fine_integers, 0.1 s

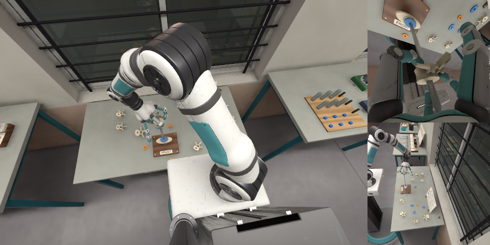R 387 236 307, -19 -50 -84, -29 -79 54, 44, tips 0 -29 131, 93 -30 143, 16 23 134, -19 26 135, -98 -32 141. Base. Camera 4 177 981, 47 -8 -88, -16 -99 0
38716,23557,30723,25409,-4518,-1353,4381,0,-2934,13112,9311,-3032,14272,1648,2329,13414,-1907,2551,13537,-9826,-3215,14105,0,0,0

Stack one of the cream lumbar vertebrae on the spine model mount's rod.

38795,23734,25956,25142,-4472,-1410,2804,0,-2801,13208,9354,-3045,14237,1224,1892,13123,-1190,1553,13012,-10116,-3344,13884,0,9,2
